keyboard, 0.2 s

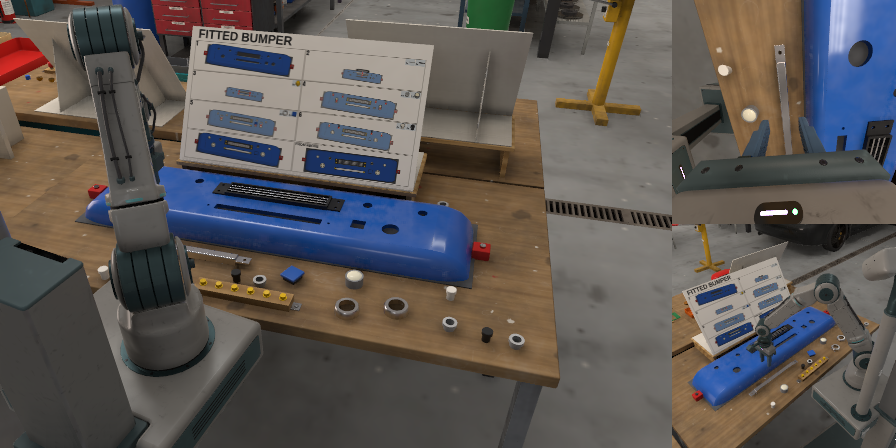R -453 719 1154, 0 100 0, 26 0 97, 41. Base. Camera 890, 0 57 82, 100 0 0

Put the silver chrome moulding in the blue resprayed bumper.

> d6 f14 s2 x5
